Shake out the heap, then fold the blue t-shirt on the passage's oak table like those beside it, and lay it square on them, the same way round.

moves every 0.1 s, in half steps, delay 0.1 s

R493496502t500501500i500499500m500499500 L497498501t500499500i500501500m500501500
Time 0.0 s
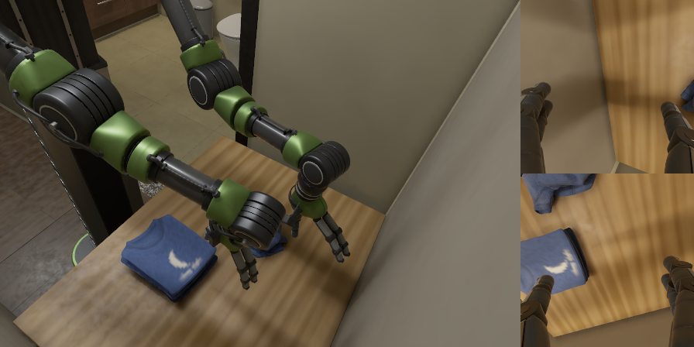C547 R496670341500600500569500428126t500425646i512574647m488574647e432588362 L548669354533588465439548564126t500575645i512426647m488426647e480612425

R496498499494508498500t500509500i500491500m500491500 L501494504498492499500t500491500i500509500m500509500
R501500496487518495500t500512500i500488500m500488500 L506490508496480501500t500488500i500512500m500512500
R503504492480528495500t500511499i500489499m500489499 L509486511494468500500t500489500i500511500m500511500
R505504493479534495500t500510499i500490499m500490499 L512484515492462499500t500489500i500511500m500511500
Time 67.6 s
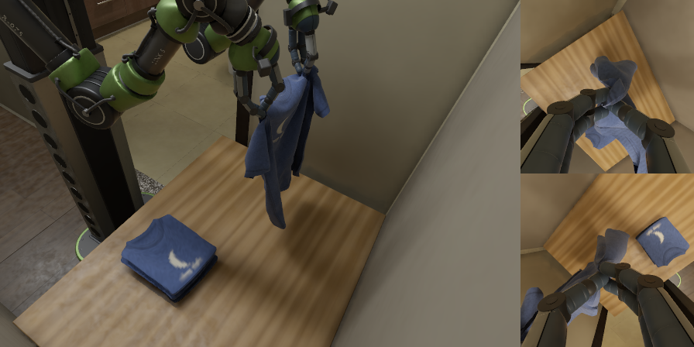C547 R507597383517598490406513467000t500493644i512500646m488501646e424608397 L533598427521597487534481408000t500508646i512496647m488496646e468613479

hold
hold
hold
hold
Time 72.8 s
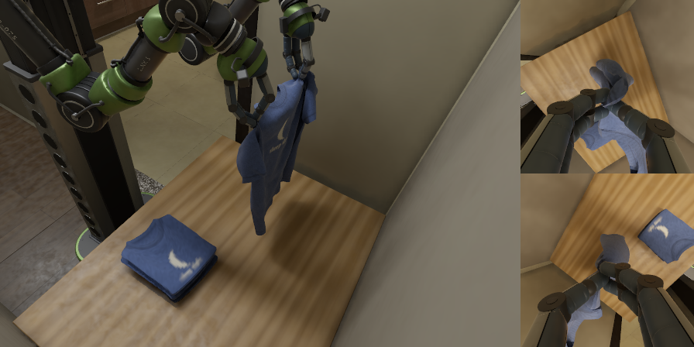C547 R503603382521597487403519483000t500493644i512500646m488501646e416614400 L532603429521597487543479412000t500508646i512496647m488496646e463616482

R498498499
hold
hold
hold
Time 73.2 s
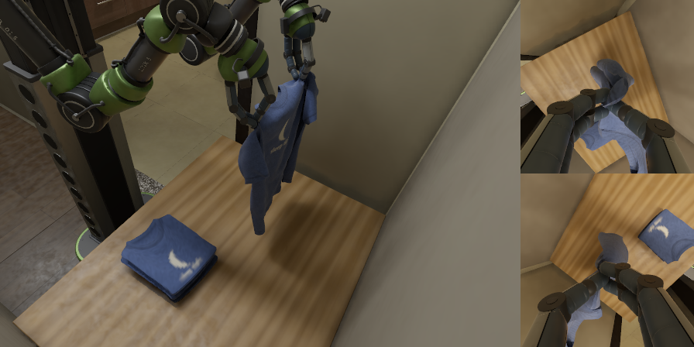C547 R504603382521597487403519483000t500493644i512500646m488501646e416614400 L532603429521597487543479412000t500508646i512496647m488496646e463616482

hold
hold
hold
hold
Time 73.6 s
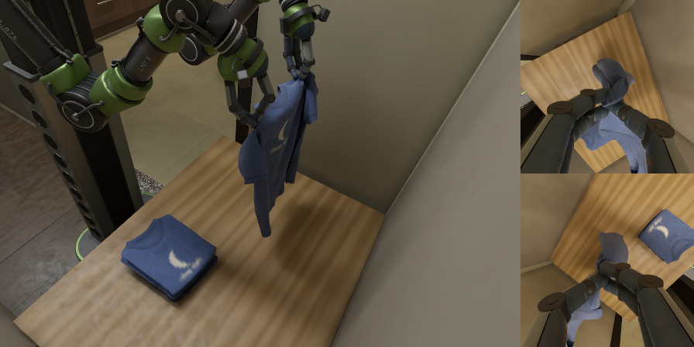C547 R504603382521597487403519483000t500493644i512500646m488501646e416614400 L532603429521597487543479412000t500508646i512496647m488496646e463616482

hold
hold
hold
hold
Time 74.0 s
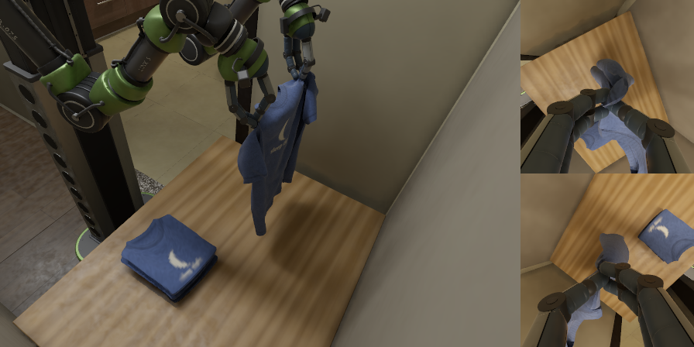C547 R504603382521597487403519483000t500493644i512500646m488501646e416614400 L532603429521597487543479412000t500508646i512496647m488496646e463616482

hold
hold
hold
hold
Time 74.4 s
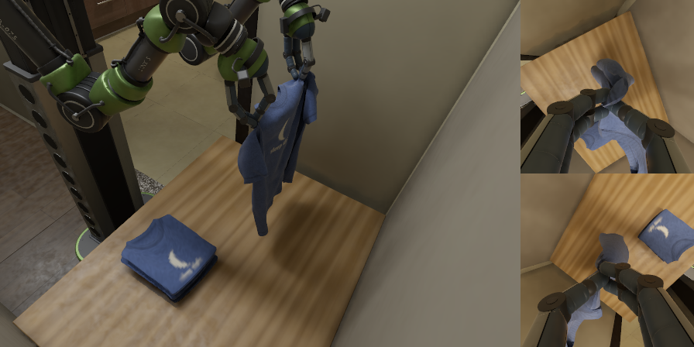C547 R504603382521597487403519483000t500493644i512500646m488501646e416614400 L532603429521597487543479412000t500508646i512496647m488496646e463616482

hold
hold
B497500500
B487500500
B473500500
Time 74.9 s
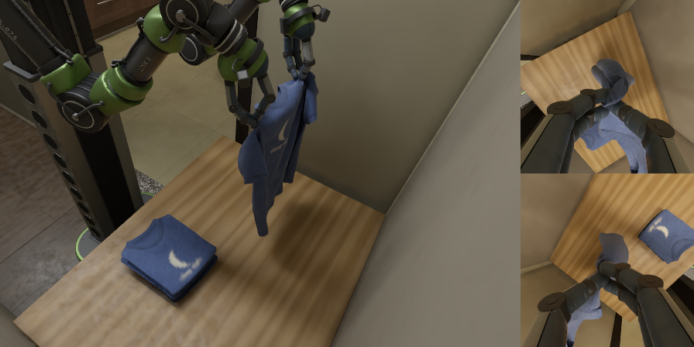C547 R503603382521597487403519483000t500493644i512500646m488501646e414614401 L532603429521597487543479412000t500508646i512496647m488496646e461616484

B460500500
B450500500
B443500500
B439500500
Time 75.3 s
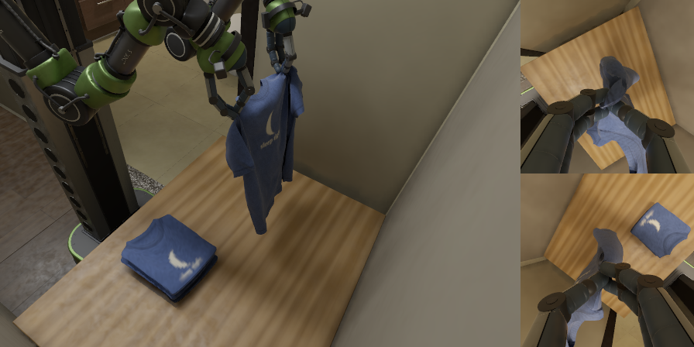C547 R487603392521597487403519483000t500493644i512500646m488501646e396614412 L516603439521597487543479412000t500508646i512496647m488496646e444616494

B439500500
B442500499
B449500499
B459500500
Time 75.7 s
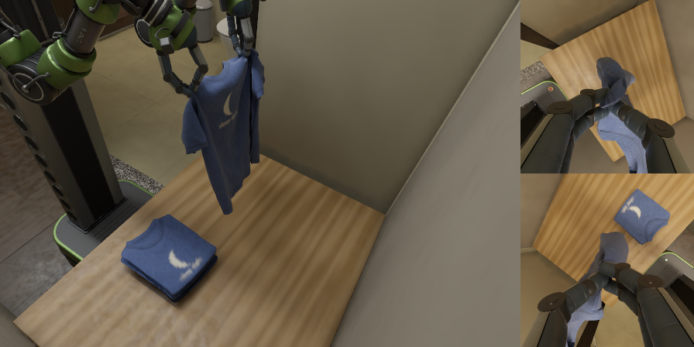C547 R464602405521597487403519483000t500493644i512500646m488501646e375614424 L493602452521597487543479412000t500508646i512496647m488496646e423616507

B472500500
B485500500
hold
hold
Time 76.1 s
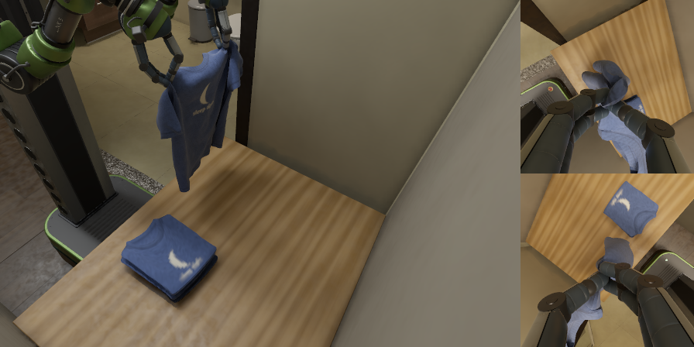C547 R455602411521597486403519483000t500493644i512500646m488501646e369614428 L483602458521597487543479412000t500508646i512496647m488496646e416616511

hold
hold
hold
hold
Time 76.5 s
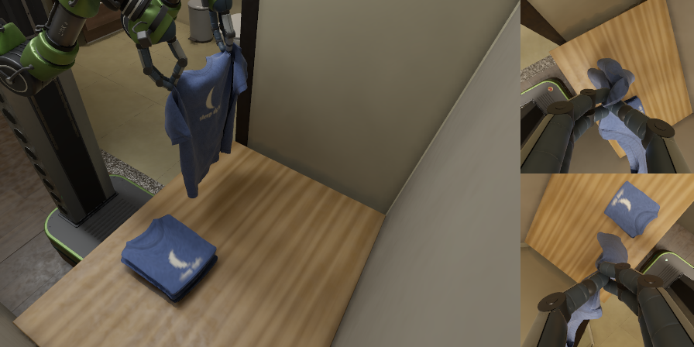C547 R457603410521597487403518483000t500493644i512500646m488501646e369614428 L486603457521597487543479412000t500508646i512496647m488496646e416616511

hold
hold
hold
hold
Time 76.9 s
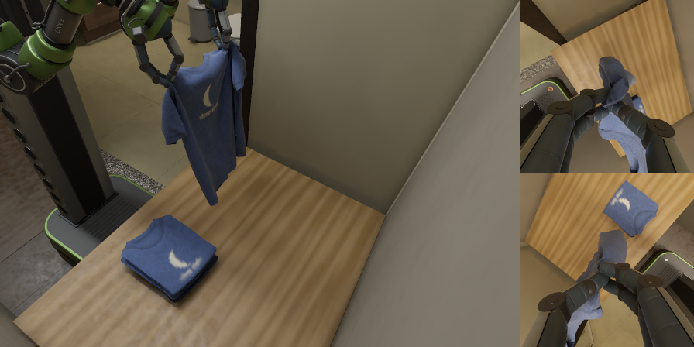C547 R456602411521597487403519483000t500493644i512500646m488501646e368614428 L484602458521597487543479412000t500508646i512496647m488496646e416616511

hold
hold
hold
hold
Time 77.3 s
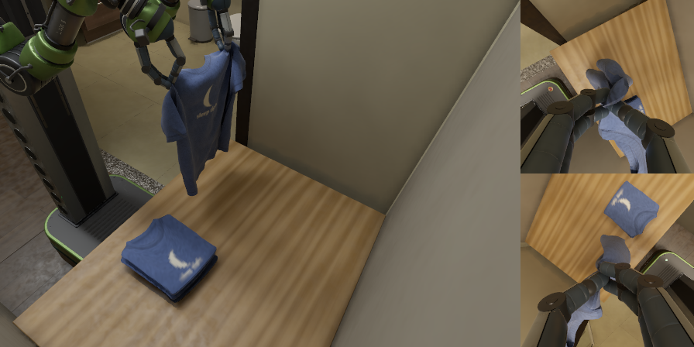C547 R456603410521597487403519483000t500493644i512500646m488501646e368614428 L485603457521597487543479412000t500508646i512496647m488496646e416616511

hold
R485502514501500503500 L485502514501500503500
R469504529503500503500 L471502530503500503500
R456506542502498505500 L458506543504500506500
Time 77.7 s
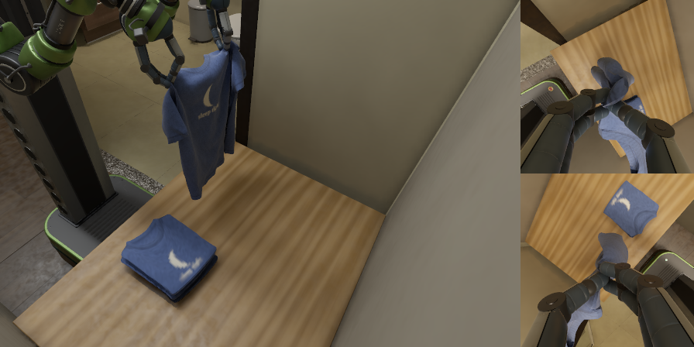C547 R455603411520597487403518483000t500493644i512500646m488501646e368614429 L484603458520597487543480412000t500508646i512496647m488496646e415617512

R452506547504498506500 L452506547504500506500
R452510547504498508500 L450510546504500506500
R453514543504498508500 L453514545504500506500
R457518540504498508500 L456518542504500508500
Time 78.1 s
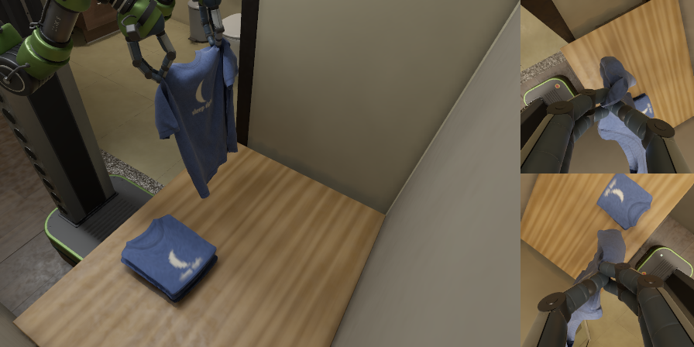C547 R448604419517598489403515483000t500493644i512500646m488501646e363617432 L476604466517598490543483412000t500508646i512496647m488496646e410619516

R459520539504498508500 L459520539504500508500
R460522537504498508500 L460520537504500508500
R460522537504498506500 L460522535504500506500
R460524535504498506500 L460524535504500506500
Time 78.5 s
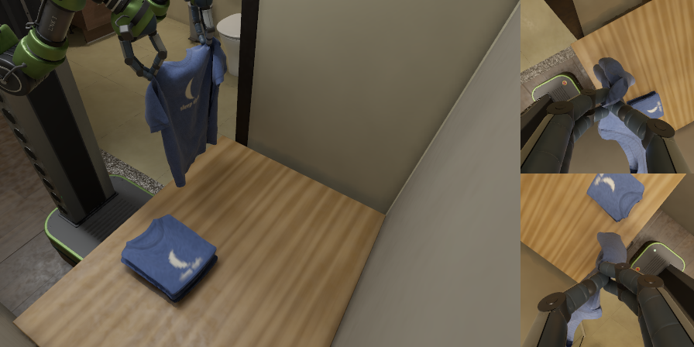C547 R442607424514599491402512482000t500493644i512500646m488501646e360618434 L471607471514599491544486411000t500508646i512496647m488496646e407621519

R462524531504500506500 L461526533504500506500
R464526530504498508500 L464526530504500506500
R467528527504498508500 L467526527504500506500
R470530526504498506500 L470530526504500506500
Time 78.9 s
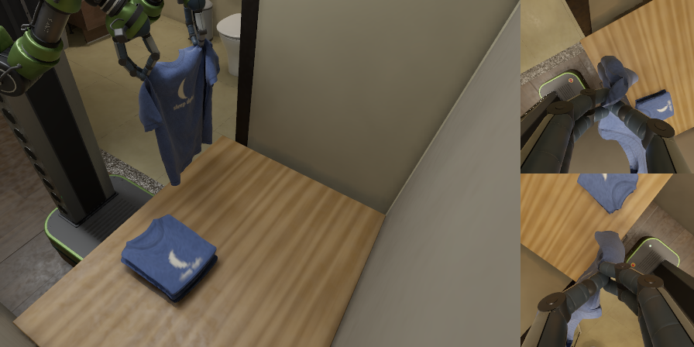C547 R436612431510599494402509481000t500493644i512500646m488501646e353621436 L464612478510599494544490411000t500508646i512496647m488496646e399624523

R471532524502498505500 L470532526504500506500
R471536524503498503500 L471536524
R471540524501498503500 L471540522
R469546521501498503500 L472544520501500503500
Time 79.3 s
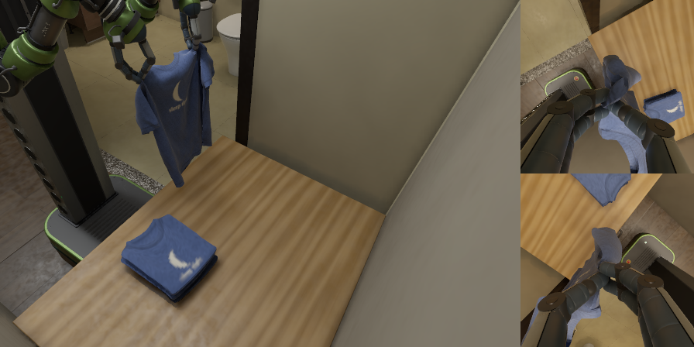C547 R432617434508600495402507480000t500493644i512500646m488501646e348623437 L460617481508600496545493411000t500508646i512496647m488496646e394625526

R470550519501498503500 L472548520
R473552516501498503500 L473552518503500503500
R476556515503498503500 L475556517
R478558514503498503500 L476558515503500503500
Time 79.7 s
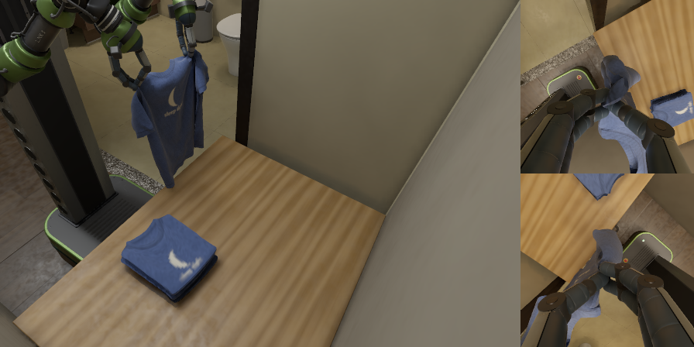C547 R427625437506600496402505479000t500493644i512500646m488501646e340625438 L456625484506600496545494411000t500508646i512496647m488496646e385626531

R479556512501498503500 L479556512
R485540507 L484540509
L490522505
hold
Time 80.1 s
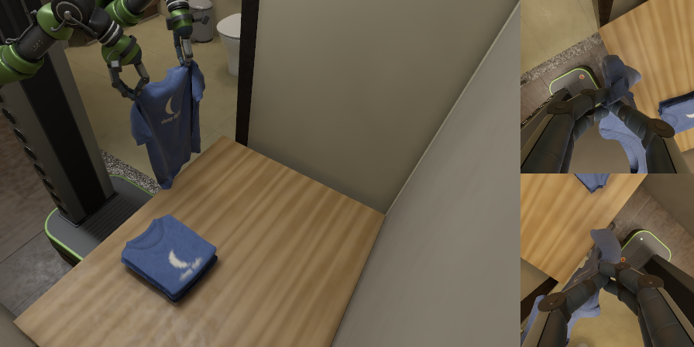C547 R424634439505600497402504478000t500493644i512500646m488501646e332626439 L453634487505600498545496411000t500508646i512496647m488496646e376626535

R497502501
hold
hold
hold
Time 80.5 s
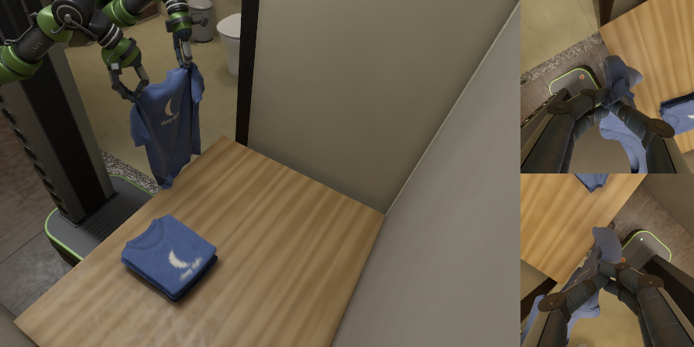C547 R424635439504600497403504478000t500493644i512500646m488501646e331626439 L452635487505600498545496411000t500508646i512496647m488496646e376626535

L497498501
R495498502
hold
hold
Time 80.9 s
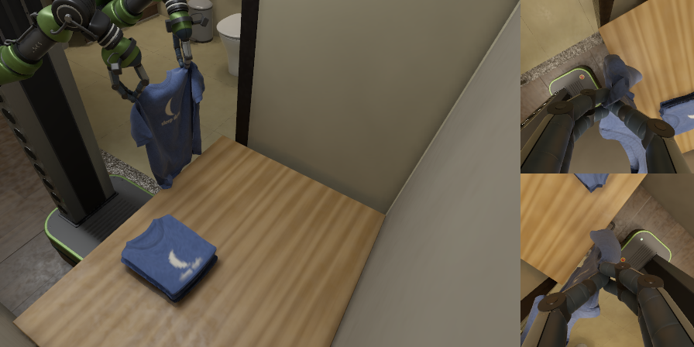C547 R424635440505600497403504478000t500493644i512500646m488501646e331626439 L452635487505600498545496411000t500508646i512496647m488496646e376626535

hold
hold
R498504499 L498504499
R498516499e502518501 L497516501e503518499
R498534499e503536499 L497534501e503536499
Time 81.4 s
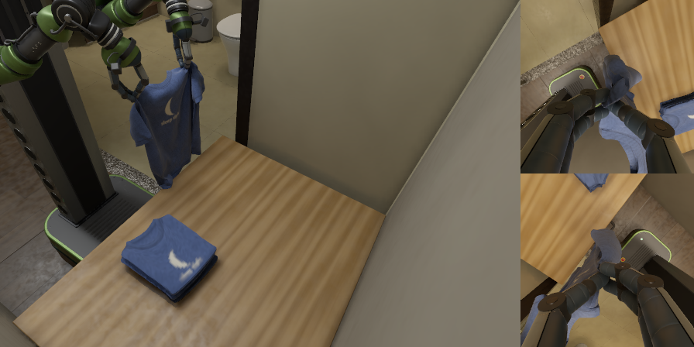C547 R424635440504600497403504478000t500493644i512500646m488501646e331626439 L453635487505600498545496411000t500508646i512496647m488496646e376627535

R497554501e500552500 L497552501e500552500
R497566501e496556501 L498566499e495556502
R497564501e496556501 L498564499e495556502
R497560501e498556499 L497560501e497554501
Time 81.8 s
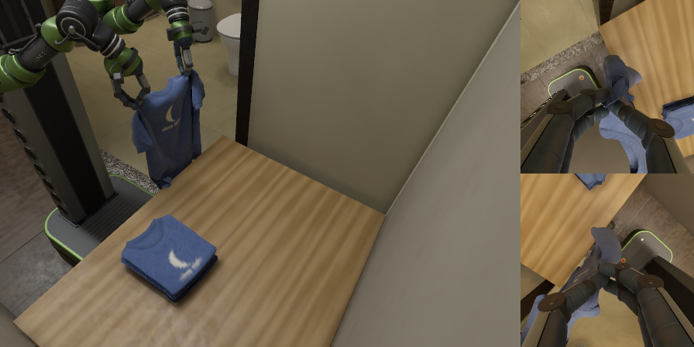C547 R424643440504600497403504478000t500493644i512500646m488501646e331633439 L453643487505600498545496411000t500508646i512496647m488496646e376633535

R497556501e500554500 L497556501e500554500
R498554499e502554501 L497554501e500554500
R498550499e503554499 L497552501e503554499
R498548499e504554499 L497548501e503554497
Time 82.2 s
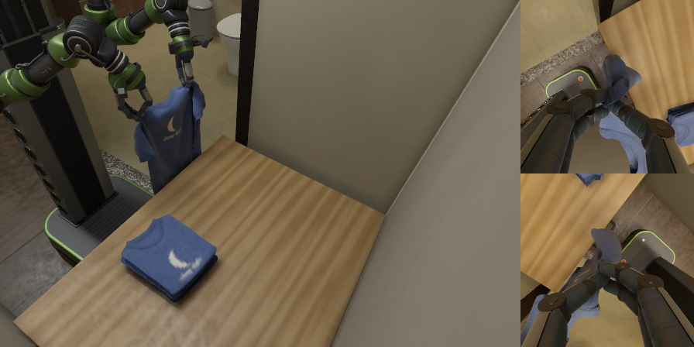C547 R424653440504600497403504478000t500493644i512500646m488501646e330642439 L453653487505600498545496411000t500508646i512496647m488496646e375642536

R497538501e509554499 L497538501e510556495
R497524501e509538499 L497524501e510540497
hold
L498502499
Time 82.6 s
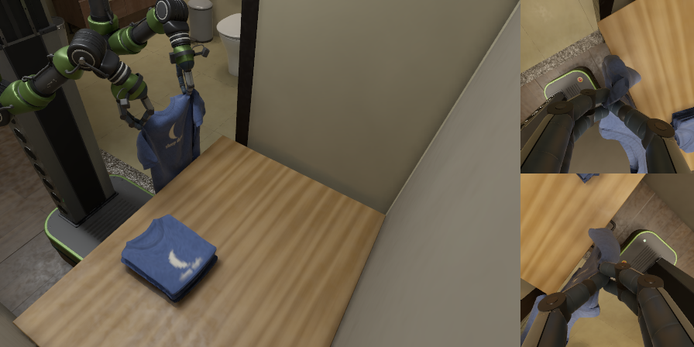C547 R424660440504600497403504478000t500493644i512500646m488501646e331650439 L452660487505600498545496411000t500508646i512496647m488496646e376650535

hold
hold
hold
hold
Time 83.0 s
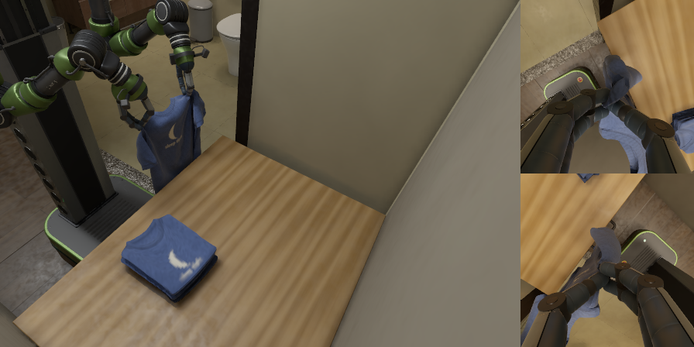C547 R424660440505600497403504478000t500493644i512500646m488501646e331651439 L452660487505600498545496411000t500508646i512496647m488496646e376651535

hold
B504500500
B512500500
B522500500
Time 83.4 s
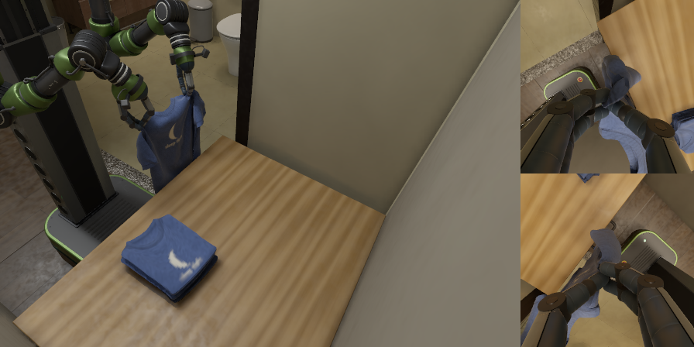C547 R425660439505600497403504478000t500493644i512500646m488501646e333651438 L454660486505600497545495411000t500508646i512496647m488496646e378651534

R504502495 B532500500
B541500500
L506502496 B548500500
B553500500
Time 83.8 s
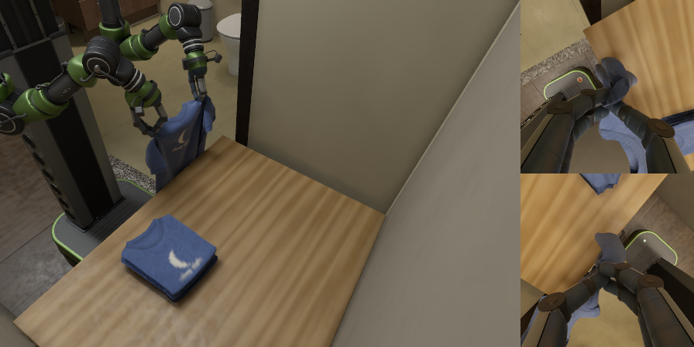C547 R437660432505600497403504478000t500493644i512500646m488501646e343651432 L466660479505600497545496411000t500508646i512496647m488496646e388651528

B556500500
B557500500
B557500500
B556500500
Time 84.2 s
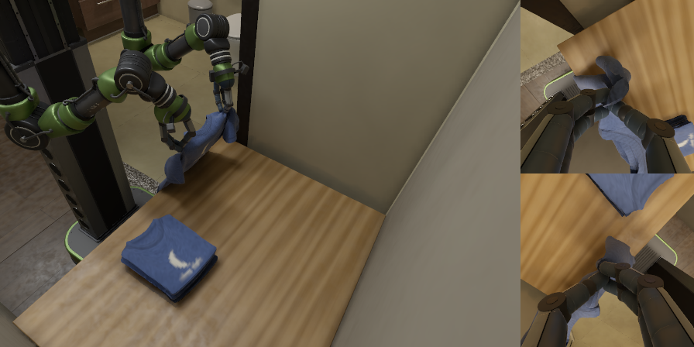C547 R461660417504600497403504478000t500493644i512500646m488501646e368651416 L490660464505600498545496411000t500508646i512496647m488496646e413651513

B552500500
B546500500
B539500500
B530500500
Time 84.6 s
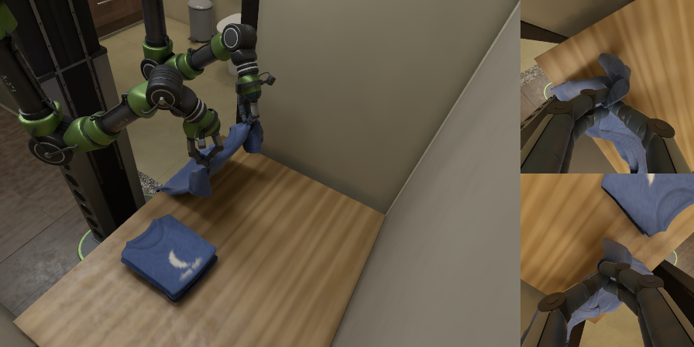C547 R479660406504600497402504478000t500493644i512500646m488501646e385651406 L507660453504600498545496411000t500508646i512496647m488496646e430651502

B520500500
B510500500
hold
hold
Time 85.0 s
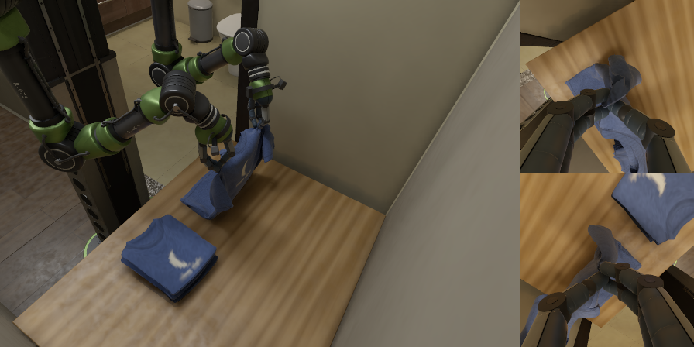C547 R483660404504600497403504478000t500493644i512500646m488501646e390651403 L512660451505600498545496411000t500508646i512496647m488496646e435651500

hold
hold
hold
hold
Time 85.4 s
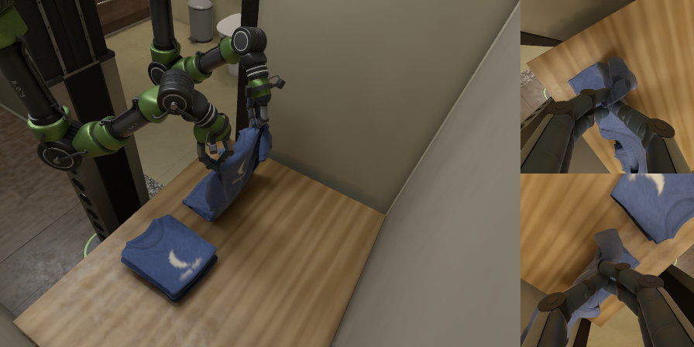C547 R483660404505600497403504478000t500493644i512500646m488501646e390651403 L511660451505600498545496411000t500508646i512496647m488496646e435651499

hold
hold
hold
hold
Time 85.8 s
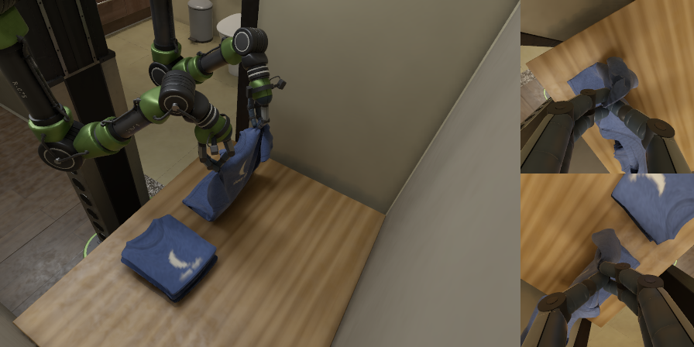C547 R483660404504600497403504478000t500493644i512500646m488501646e390651403 L512660451505600498545496411000t500508646i512496647m488496646e435651499

hold
hold
hold
hold
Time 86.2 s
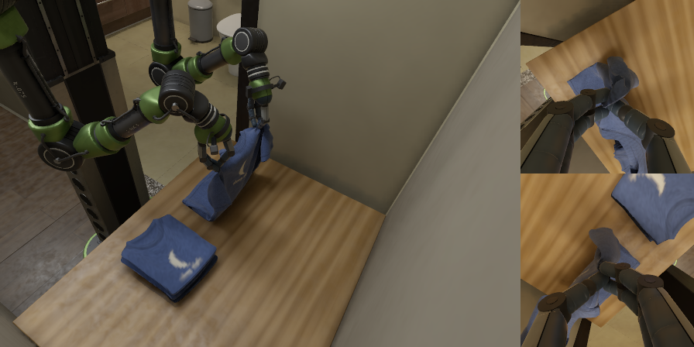C547 R483660404505600497403504478000t500493644i512500646m488501646e390651403 L512660451505600498545496411000t500508646i512496647m488496646e435651499

hold
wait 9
R509512493500502500500 L509512493500498500500
R520524484 L520524484500496500500
R529536476500504500500 L531536479500494500500
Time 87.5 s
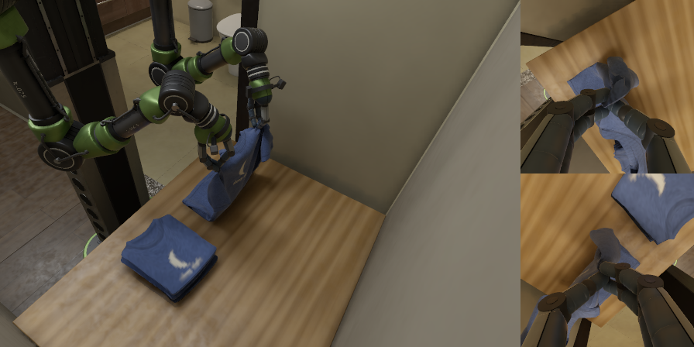C547 R483660404504600497402504478000t500493644i512500646m488501646e390651403 L512660451505600498545496411000t500508646i512496647m488496646e435651499

R532538475500506500500 L533538478500494500500
R534540476 L533540478500494500500
R532540475501506498500 L533540478498494499500
R532540475 L533540478498494499500
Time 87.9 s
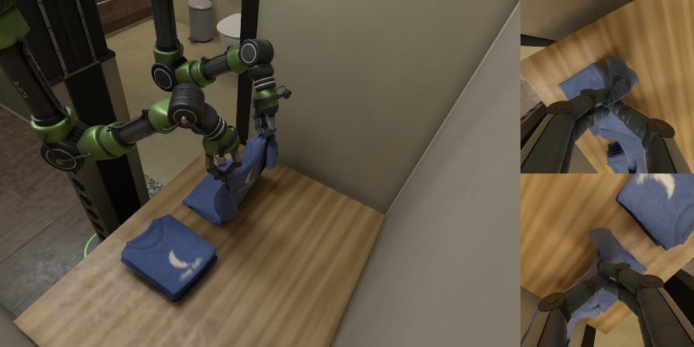C547 R490667399504600497402503481000t500493644i512500646m488501646e393651402 L518667446504600498548496413000t500508646i512496647m488496646e439651498

R532538475501506498500 L534538476498494499500
R534538476 L534538476500494500500
R532540475500504500500 L534538476500494500500
R532540475500504500500 L534540476499494497500
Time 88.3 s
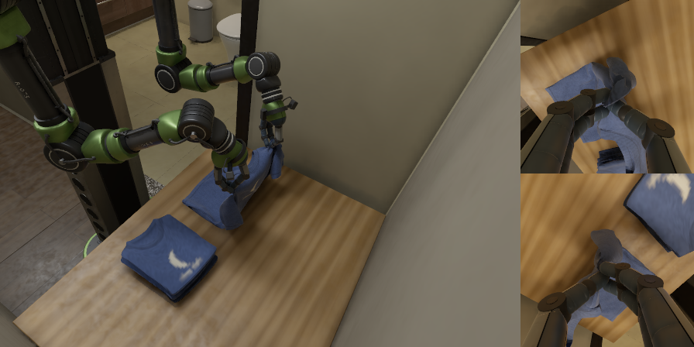C547 R495674395504600498401504484000t500493644i512500646m488501646e396650402 L524674443504600498551496414000t500508646i512496647m488496646e442651496

R534540476500506500500 L533540478499494497500
R532538475499506497500 L533540478499494497500
R532538475499506497500 L533538478500494500500
R532538475499506497500 L533538478500494500500
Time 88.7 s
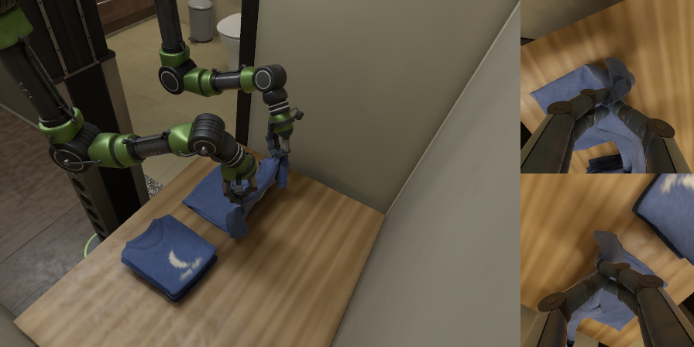C547 R500680392504600498401503486000t500493644i512500646m488501646e399650401 L529680439504600497554495416000t500508646i512496647m488496646e445651495

R532540475499506497500 L534538476500494500500
R532540475499506497500 L534538476498494499500
R534538476499506497500 L534538476498494499500
R534538476499506497500 L533538478499494497500
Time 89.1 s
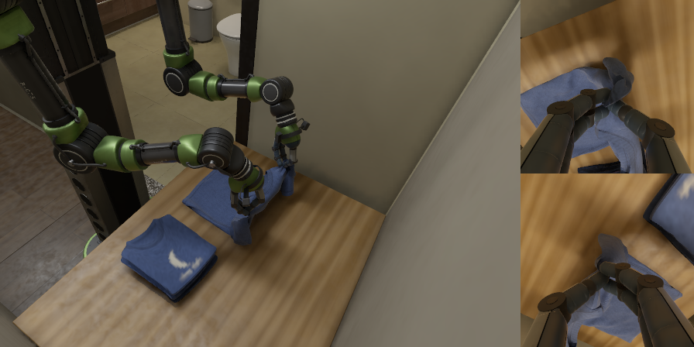C547 R507687387505600497401505490000t500493644i512500646m488501646e403649400 L536687435504600497557496418000t500508646i512496647m488496646e450650491

R532538475499506497500 L531538477501494498500
R532538475499506497500 L533538478501494498500
R532538475499506497500 L534538476500494500500
R534538476499506497500 L534538476498492499500
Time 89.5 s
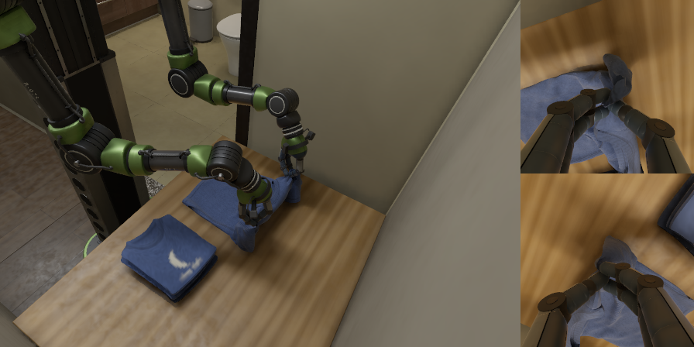C547 R512693383505600496400505493000t500493644i512500646m488501646e406648399 L541693431504600498559496420000t500508646i512496647m488496646e453650489

R531536477499506496500 L531536477
R520526484 L522526484
R510514491
R501504496500502500500
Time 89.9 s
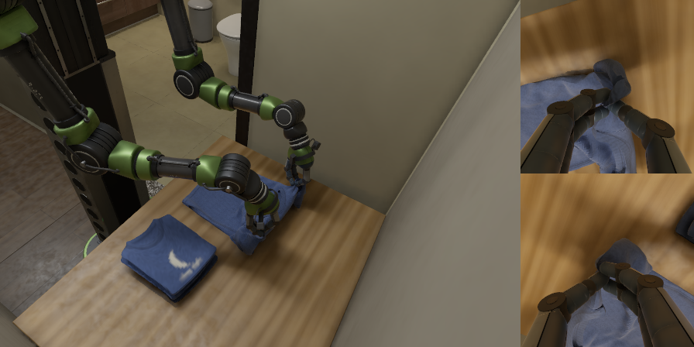C547 R517699380507600496400507496000t500493644i512500646m488500646e411647398 L546699427504600497562495422000t500508646i512496647m488496646e458649486

hold
R497498501
hold
hold
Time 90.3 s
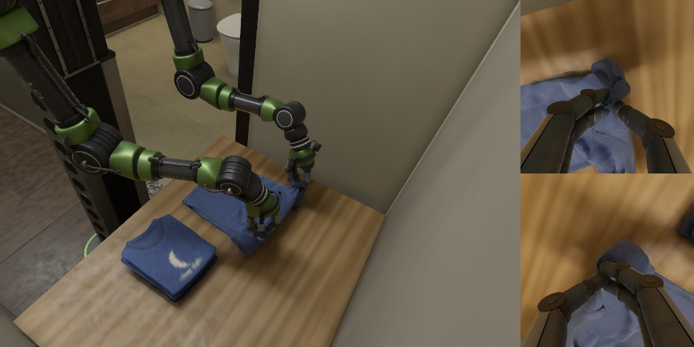C547 R518700379507600496400506497000t500493644i512500646m488500646e411646397 L547700427505600497562495422000t500508646i512496647m488496646e458649486

hold
R500498500 L499498502
hold
hold
R498500499
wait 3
R503506491500502500500 L503508491502496501500
R510516482 L510518482501494503500
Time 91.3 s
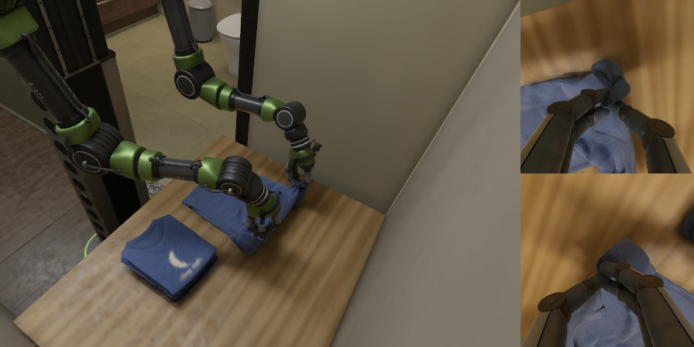C547 R518700379507600496400506497000t500493644i512500646m488500646e412646397 L547700427505600497562495422000t500508646i512496647m488496646e459649486

R515522476500504500500 L515524474503492503500
R517526474502504501500 L518526472503492503500
R517526474502504501500 L518526472503494503500
R519526475502504501500 L517526474501494503500
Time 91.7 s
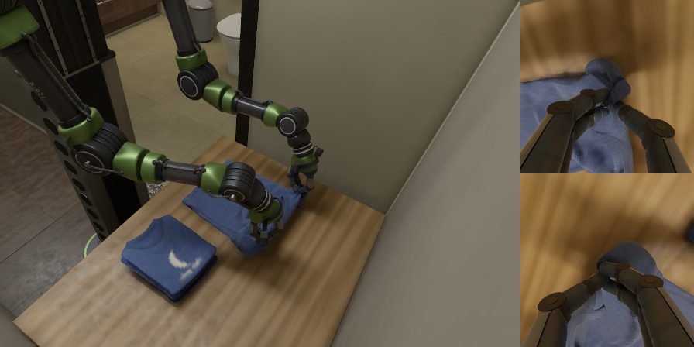C547 R520703376506600496400506498000t500493644i512500646m488500646e415645396 L549703424503600499565497424000t500508646i512496647m488496646e462647483

R519524475499504502500 L517524474501494503500
R519524475499504502500 L519526475501492503500
R521524476500504500500 L521524476501492503500
R521524476500504500500 L521526476501492503500
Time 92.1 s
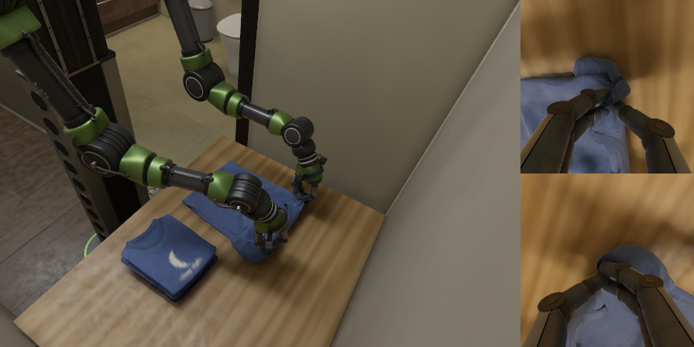C547 R524708372505600497400505500000t500493644i512500646m488500646e420643394 L553708420501600500568499427000t500508646i512496647m488496646e467645479

R522524478501504498500 L521524476
R522524478499504497500 L523524476500494500500
R524524481499504497500 L523524476
R526522481497504497500 L525522477499494497500
